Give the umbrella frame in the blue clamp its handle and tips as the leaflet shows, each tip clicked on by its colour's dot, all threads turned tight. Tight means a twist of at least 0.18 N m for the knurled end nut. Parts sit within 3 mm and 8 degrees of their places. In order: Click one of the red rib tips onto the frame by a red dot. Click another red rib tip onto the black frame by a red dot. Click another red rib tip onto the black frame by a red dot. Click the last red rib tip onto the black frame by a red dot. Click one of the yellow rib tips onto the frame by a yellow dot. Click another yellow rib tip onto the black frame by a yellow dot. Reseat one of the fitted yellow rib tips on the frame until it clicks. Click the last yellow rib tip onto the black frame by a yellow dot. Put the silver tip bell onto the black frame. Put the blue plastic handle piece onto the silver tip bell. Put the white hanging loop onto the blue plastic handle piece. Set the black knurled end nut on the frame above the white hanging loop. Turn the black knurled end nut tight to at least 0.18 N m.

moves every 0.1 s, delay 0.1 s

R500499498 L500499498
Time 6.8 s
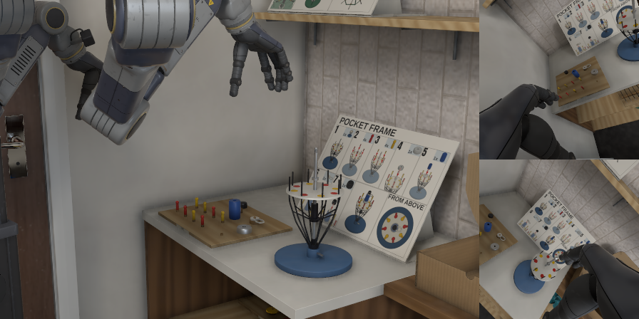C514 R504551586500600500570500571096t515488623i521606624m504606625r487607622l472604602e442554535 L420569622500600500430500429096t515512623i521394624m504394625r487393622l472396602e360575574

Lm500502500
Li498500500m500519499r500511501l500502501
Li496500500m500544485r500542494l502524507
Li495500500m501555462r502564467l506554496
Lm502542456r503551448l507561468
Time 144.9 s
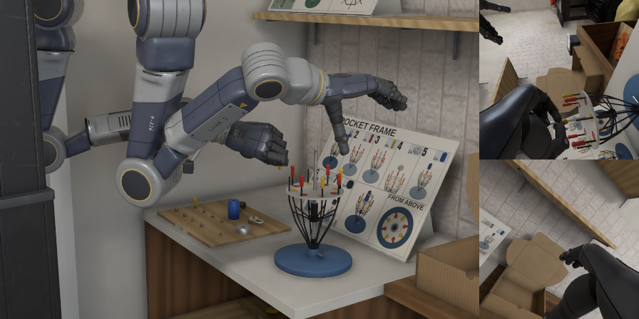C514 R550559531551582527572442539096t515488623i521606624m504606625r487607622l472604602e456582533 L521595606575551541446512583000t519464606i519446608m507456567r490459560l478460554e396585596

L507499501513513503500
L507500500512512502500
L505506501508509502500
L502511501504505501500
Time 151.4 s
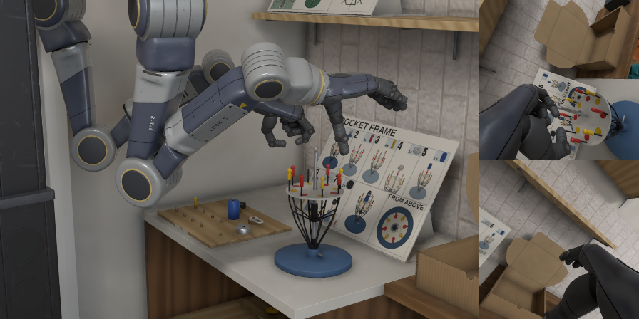C514 R550559530551582527572442539096t515488623i521606624m504606625r487607622l472604602e456582534 L524585605517594529402517501008t517469606i518436608m506456574r490460566l478461559e424582591

L499495501489487504500
L499495502488486504500
L499495502489486504500
L499495502489487504500
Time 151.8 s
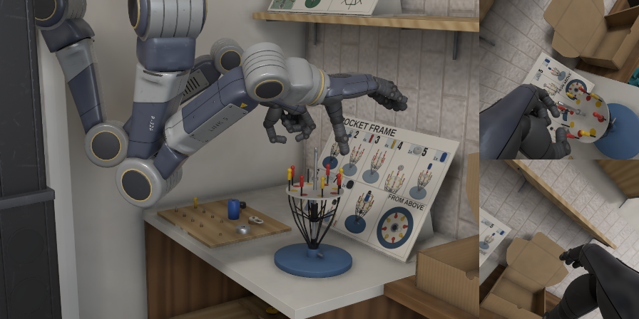C514 R550559530551582527572442539096t515488623i521606624m504606625r487607622l472604602e456582534 L524583606507598517402510481008t517469606i518436608m506456574r490460566l478461559e431579589

L499495501489487503500e516492491
L499496501490487503500
L499496501492490503500
L499497501494494502500
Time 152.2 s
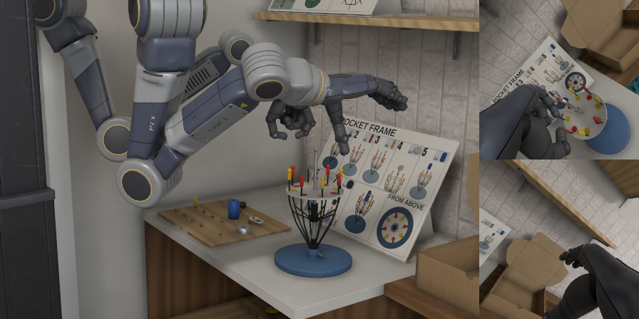C514 R550559530551582527572442539096t515488623i521606624m504606625r487607622l472604602e456582533 L524582606501600502407501462008t517469606i518436608m506456574r490460566l478461559e437576586

L499499501497497501500
hold
L498499500
hold
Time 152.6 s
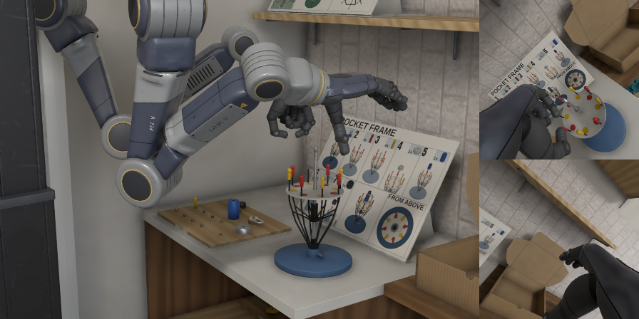C514 R550559530551582527572442539096t515488623i521606624m504606625r487607622l472604602e456582533 L523582606500600500408499460008t517469606i518436608m506456574r490460566l478461559e438576586

hold
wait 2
L498499501
hold
hold
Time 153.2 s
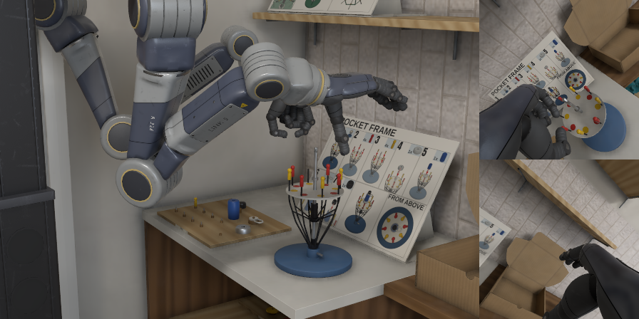C514 R550559530551582527572442539096t515488623i521606624m504606625r487607622l472604602e456582533 L523581606500600500408500460008t517469606i518436608m506456574r490460566l478461559e437576586

hold
hold
Le501497489
Le501495481
L499499499e501494480
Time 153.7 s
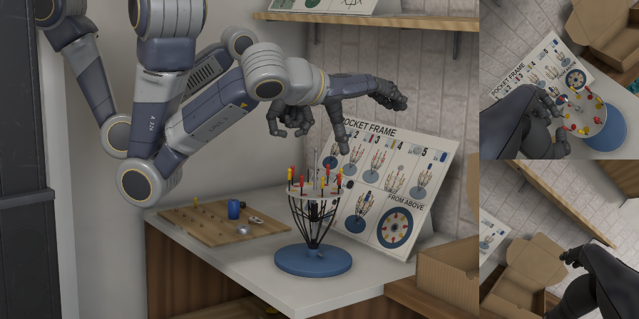C514 R550559531551582527572442539096t515488623i521606624m504606625r487607622l472604602e456581534 L523581606500600500408500460008t517469606i518436608m506456574r490460566l478461559e438575582

Le502494481
Le502494482
hold
hold
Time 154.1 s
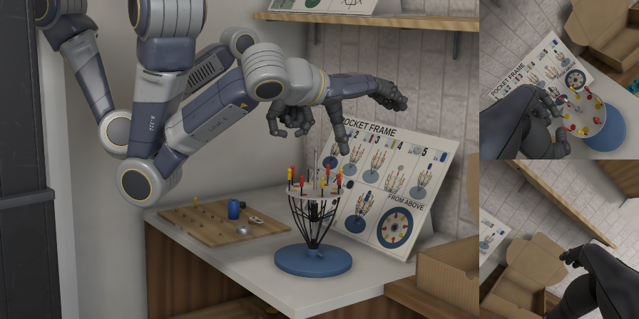C514 R550560530551582527572442539096t515488623i521606624m504606625r487607622l472604602e456581534 L523581606500600500408500460008t517469606i518436608m506456574r490460566l478461559e438573575

hold
Lt500501501i499500501
Lt501505506i498493508
Lt501516516i497479516
Lt500531517i497466514
Lt499533511i499470507
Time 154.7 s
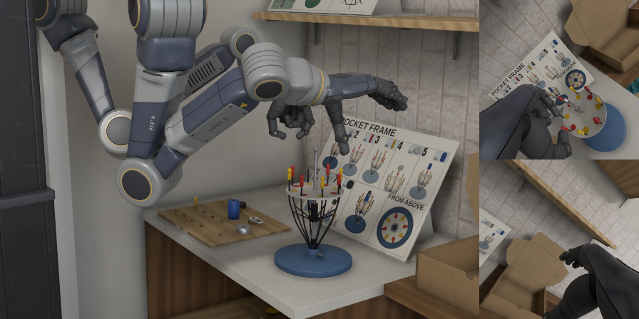C514 R550559530551582527572442539096t515488623i521606624m504606625r487607622l472604602e456581534 L523581606500600500408500460025t518479618i515421622m506456574r490460566l478461559e438573576

Lt498527502
Lt497514498i501492498
Lt498506498
hold
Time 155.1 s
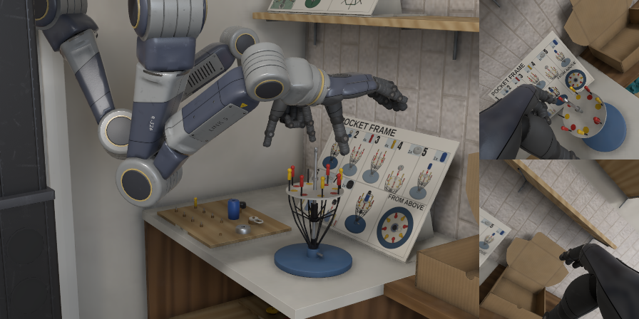C514 R550559530551582527572442539096t515488623i521606624m504606625r487607622l472604602e456581534 L523581606500600500408500460069t516511623i515397625m506456574r490460566l478461559e438573576

hold
hold
hold
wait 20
Le499502505
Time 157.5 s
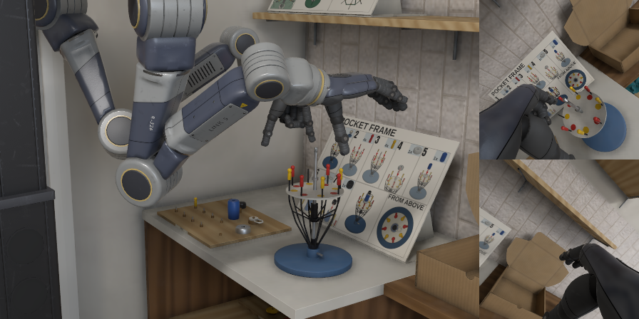C514 R550559530551582527572442539096t515488623i521606624m504606625r487607622l472604602e456581534 L523581606500600500408500460070t515512623i515398625m506456574r490460566l478461559e438573576

Le499505513
Le498507519
Le498506520
Le498505520
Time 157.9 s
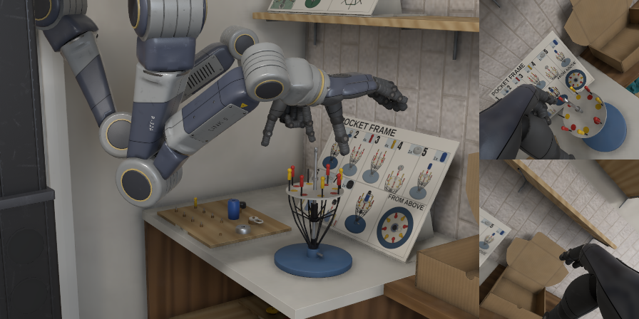C514 R550559530551582527572442539096t515488623i521606624m504606625r487607622l472604602e456581534 L523581606500600500408500460070t515512623i515398625m506456574r490460566l478461559e438575583

Le499505520
Le499504519
hold
hold
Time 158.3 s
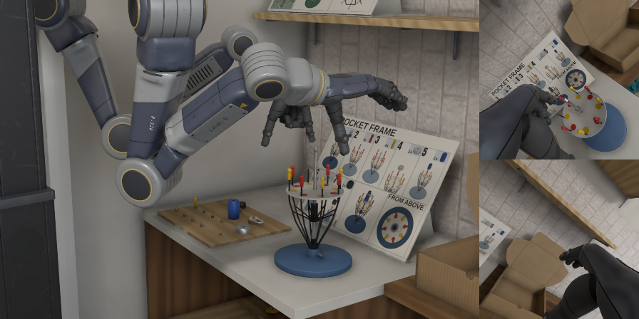C514 R550559530551582527572442539096t515488623i521606624m504606625r487607622l472604602e456581534 L523581606500600500408500460070t515512623i515398625m506456574r490460566l478461559e437576590

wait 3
L499501500t500487502i500507501
L499502500t500483502i500511501
L498502500t500484501i500509500
L498502500t500489500
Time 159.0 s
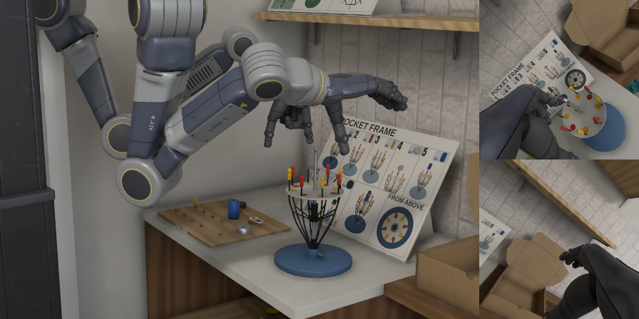C514 R550559530551582527572442539096t515488623i521606624m504606625r487607622l472604602e456581534 L523582606500600500408499460052t515499625i515408627m506456574r490460566l478461559e437576590

L499503500t500489500i500506499
L499503500t500487500i500509500
L499503500t500488500i500510500
L499503500t500491500i500510500
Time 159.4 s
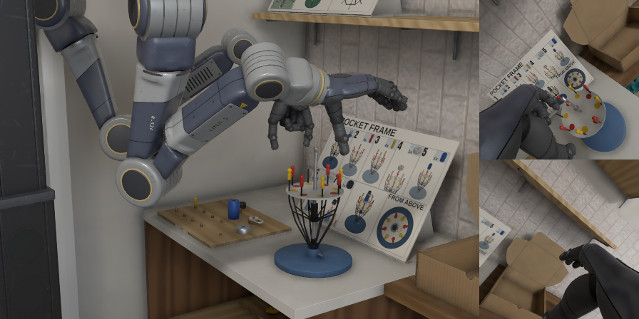C514 R550559530551582527572442539096t515488623i521606624m504606625r487607622l472604602e456581534 L523583606500600500408500460033t515485625i515416626m506456574r490460566l478461559e436577590

L498504500t500491500i500511500
L498504500t500492500i500512500
L499504499t500491500i500513500
L499504499t500497499i500506499
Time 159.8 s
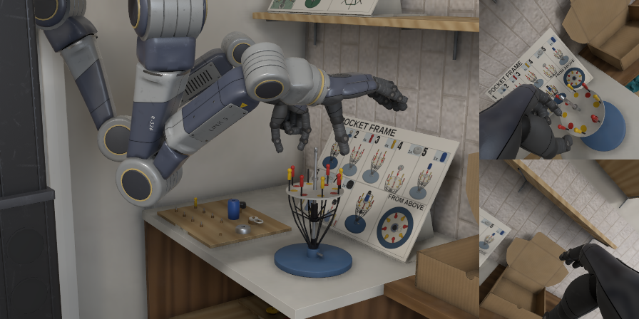C514 R550559530551582527572442539096t515488623i521606624m504606625r487607622l472604602e456581534 L523585606500600500408500460016t515474625i515430626m506456574r490460566l478461559e435577590

L499504500t500498500i500504500
L499504500t500498499i500505499
L498504500t500492498i501510498m500500498r500500498l501500499
L498505500t500499500i500502500m500500501r499500500l501500500
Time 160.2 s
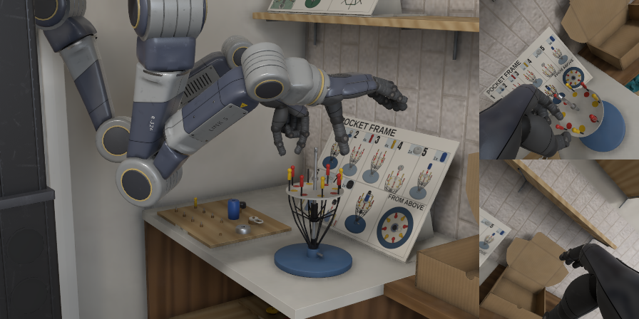C514 R550559530551582527572442539096t515488623i521606624m504606625r487607622l472604602e456581534 L523587606500600500408500460008t515470624i515437625m506456574r490460566l478461559e434578590

L499505500t500495499i500504499m500500499r500500499
L499504500t500502501i499496501m500500501r500500501
L499504500
L499505500l500500501
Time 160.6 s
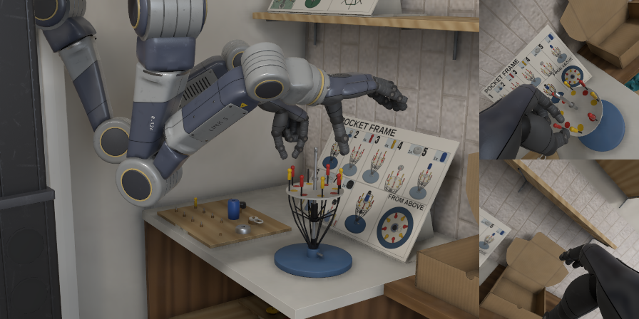C514 R550559530551582527572442539096t515488623i521606624m504606625r487607622l472604602e456581534 L523590606500600500408500460004t515467624i516440625m506456574r490460566l479461559e433578590

L499505500
L499504500i500499500
L498503500
L498501499
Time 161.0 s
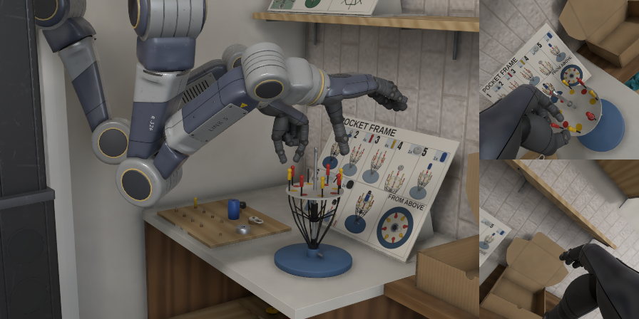C514 R550559530551582527572442539096t515488623i521606624m504606625r487607622l472604602e456581534 L523592606500600500408500460006t515469624i515438625m506456574r490460566l479461560e432579590

hold
hold
L499506501
L499513501
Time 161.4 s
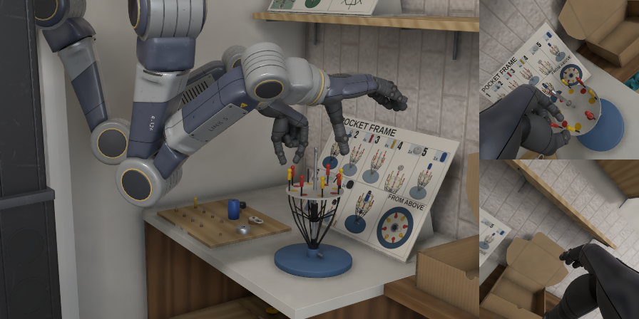C514 R550559530551582527572442539096t515488623i521606624m504606625r487607622l472604602e456581534 L523593606500600500408500460006t515469624i516438625m506456574r490460566l479461560e431579590

L499516501
L499514500t500496500i500503500
L498509500i500504500
Lt500496500i501504500
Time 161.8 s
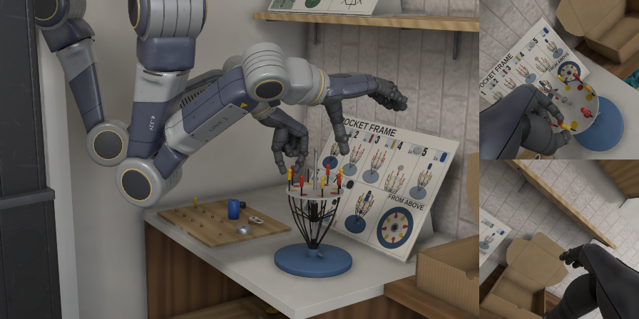C514 R550559530551582527572442539096t515488623i521606624m504606625r487607622l472604602e456581534 L523599606499600500408499460004t515467624i516439625m506456574r490460566l479461560e429580591

L499500499t500496500i501505500
Lt500496500
Lt500496500i500505500
Lt500497499i500504499l500500499
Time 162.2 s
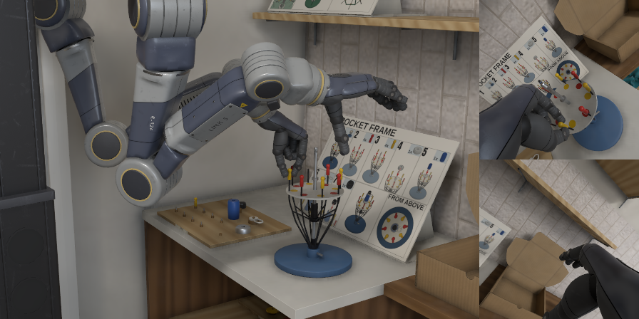C514 R550559530551582527572442539096t515488623i521606624m504606625r487607622l472604602e456581534 L523599606500600500408500460000t515464625i516443626m506456574r490460566l479461560e428580591

Lt501492497i501509497m500500498r500500498l500500498
Lt502487495i503513494m500500497r500500497l501500497
L499501501t502487495m500500497r500500497
L499503500t501485495i502514494m500500497r500500497l501499497
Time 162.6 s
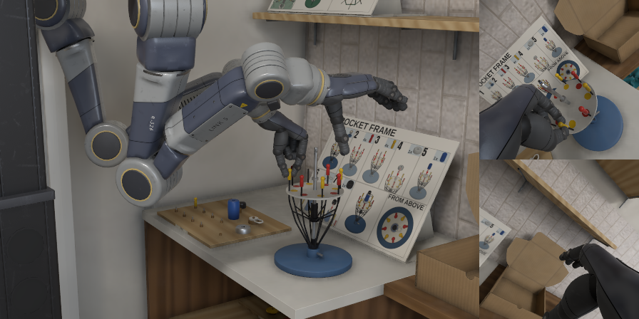C514 R550559531551582527572443539096t515488623i521606624m504606625r487607622l472604602e456581534 L523599606500600500408500460000t515462624i517445625m506456572r490460563l479461557e428580591

L498504500i501514495m500500497r500500497
Lm500500497r500500497l500500498
L499503500500500500500t502486495m500500497r500500497l500500498
hold
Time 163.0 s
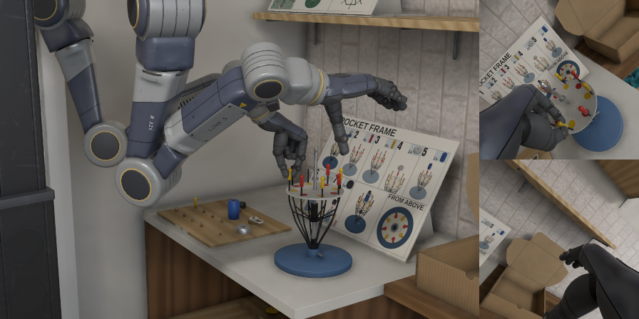C514 R549559530551582527572442539096t515488623i521606624m504606625r487607622l472604602e456581534 L524600606500600500408500460000t514462624i516445625m506456568r490460560l479460554e428580591

Lm500500497r500499497l500499498
Lt502490497i502511496m500500498
Lt501496499i501504499m500500501r500500501l501500500
L498502500t500501500i500499500l500501501
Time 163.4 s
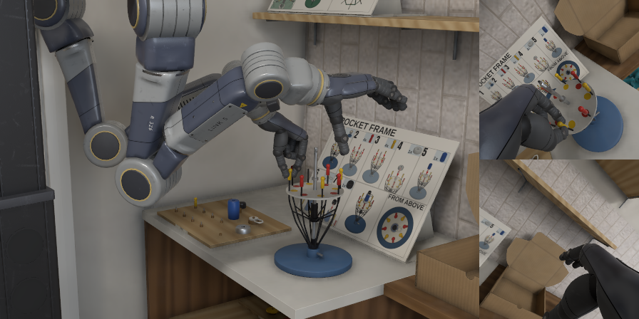C514 R549559530551582527572442539096t515488623i521606624m504606625r487607622l472604602e456581534 L524600606500600500408500460000t515462624i516444625m506456566r490459558l479459553e428580591

L498501500t500502500i500498500
L498499500t500503500i499497500
L498493500t500504500i499496500
L499487500t501496500i499500500m500501507r500500507l501501506
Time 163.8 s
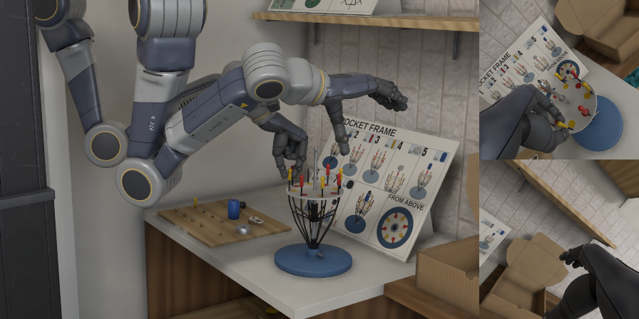C514 R550560531551582527572443539096t515488623i521606624m504606625r487607622l472604602e456582534 L523599606500600500408500460002t514466624i516441626m506456568r490460560l478460554e428580591

L499485501i500501500
L499486501i500501500m500500505
L500491500t500496500
L499498500t500496500
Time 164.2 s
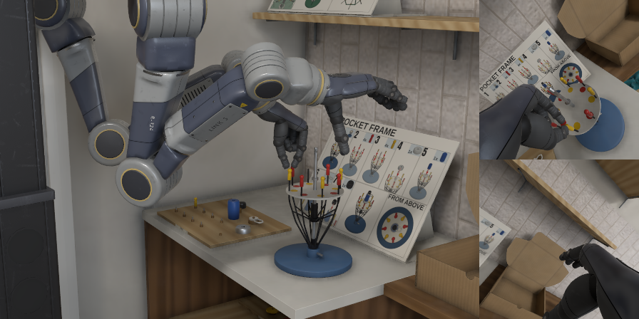C514 R550559530551582527572442539096t515488623i521606624m504606625r487607622l472604602e456581534 L524594606500600500408500460000t515460624i516442626m506456574r490460566l479461560e431579591

L499502500
L499502500t501490496i502513496m500500499r500500499l500500499
L499503500t503478490i505526489m500500497r500500497l500500498
L498505500t504470483i507533482l501500497
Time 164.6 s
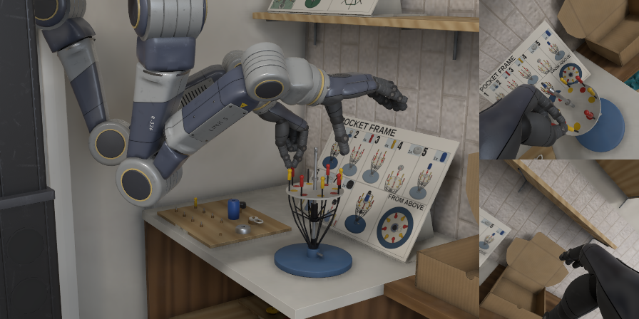C514 R550559530551582527572442539096t515488623i521606624m504606625r487607622l472604602e456581534 L524595606500600500408500460000t515455623i516447625m506456572r490460565l479461558e430580591

L498506500t503477489i505524488m500500497r500500497
L498507500t502486493i503515493m500500497r500500497l501499497
L499509500i503516493m500500497r500500497
L499510500t504475486i506527485m500500497r500500497l500500498
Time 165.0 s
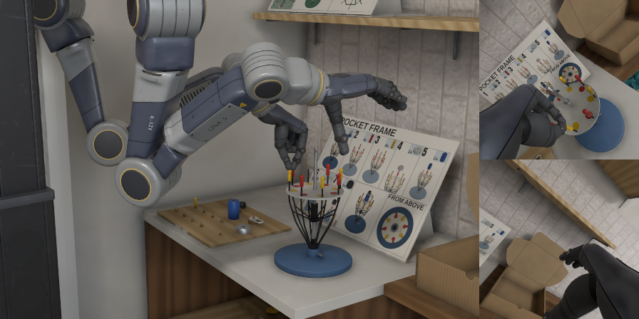C514 R549559530551582527572442539096t515488623i521606624m504606625r487607622l472604602e456581534 L524596606501600500408500460000t515455622i517446625m506456569r491460561l480460555e429580591

Lt505472484i506531482m500500497r500500497l500500498
Lt505472485m500500497l500500498
Lt504477489i505526486m500500497r500499497l500499498
Lt501504503i499497501m500500508r499500507l500501506
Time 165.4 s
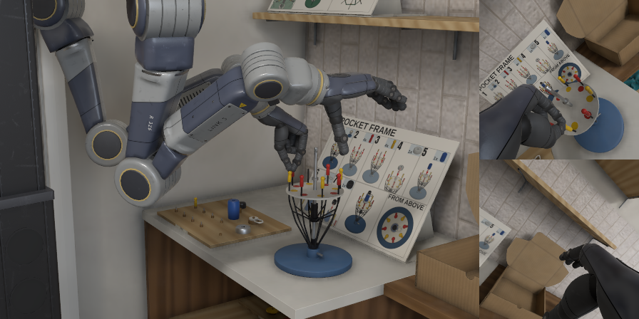C514 R549559530551582527572442539096t515488623i521606624m504606625r487607622l472604602e456581534 L524596606501600500408501460000t514454622i517446625m507456566r491460558l479460553e429580591

L498506501t502500500i501505498m500500508r499500507l500501506
L498499501t502499500m500500506r500500505l500500504
L498490501500501501500t502498499i501509497m499500500r500499500
L501478499500507500500t501500500i500504499m500500499
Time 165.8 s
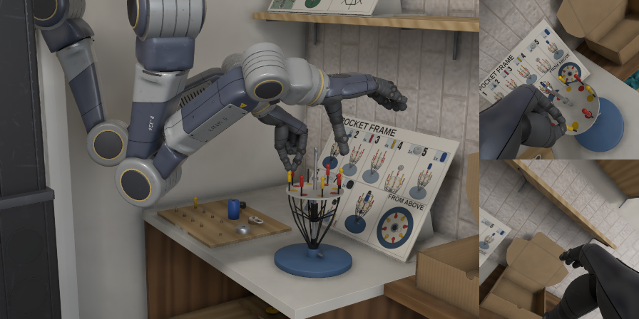C514 R550560531551582527572443539096t515488623i521606624m504606625r487607622l472604602e456582534 L524595606500600500408500461000t514456623i517446625m506456573r490460564l479461558e430580591

L502471497500513500500t501507501i500497500m500500501r500500501l500500501
L506478494500517500500t501512501i499492500m500500502r500500502
L510489491500518499500
L512497490500518499500i499494501r500500501l500500501
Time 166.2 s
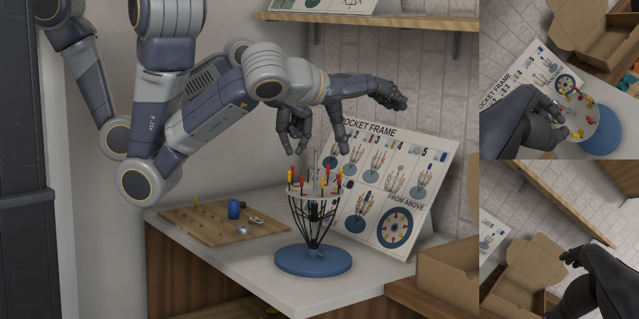C514 R550559530551582527572442539096t515488623i521606624m504606625r487607622l472604602e456582534 L527586604500600500402500483003t515466624i516440625m506456574r490460566l478461559e436577592

L513499489500518500500
L514499489500518500500
L513499489500518499500
L513499489500518499500
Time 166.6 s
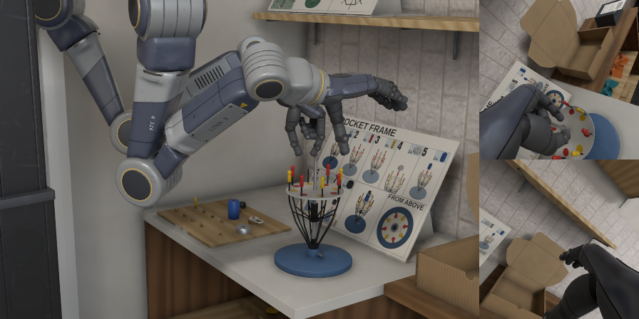C514 R550559530551582527572442539096t515488623i521606624m504606625r487607622l472604602e456581534 L533586599500600500401500510006t515468624i515437626m506456574r490460566l478461559e442574593

L513500490500518500500
L512502490500518500500
L511505491500516500500
L507509494500512499500
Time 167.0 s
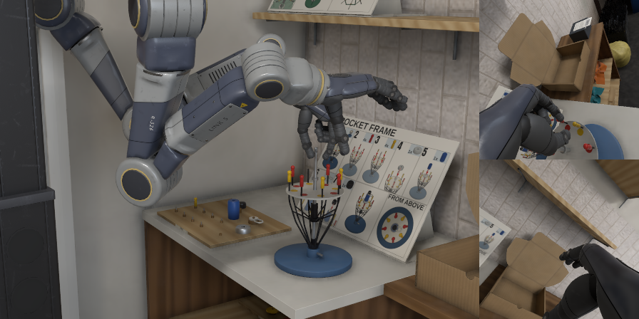C514 R550559530551582527572442539096t515488623i521606624m504606625r487607622l472604602e456581534 L539587595500600500407499536006t515468624i515437626m506456574r490460566l478461559e448570595

L502513497500508499500
L499510499499504500500
hold
L499499500
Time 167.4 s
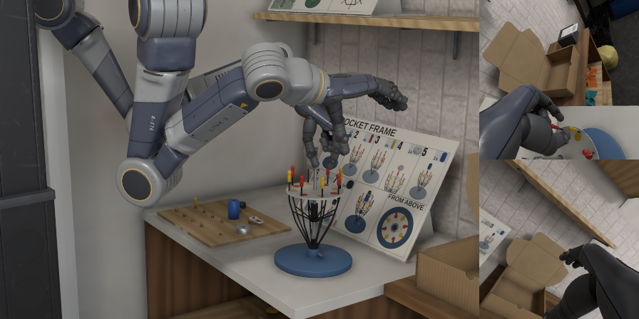C514 R550559530551582527572442539096t515488623i521606624m504606625r487607622l472604602e456581534 L540591594500600500410500543006t515468624i515437626m506456574r490460566l478461559e448570596

hold
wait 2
L499508501
L498517501
L498520500
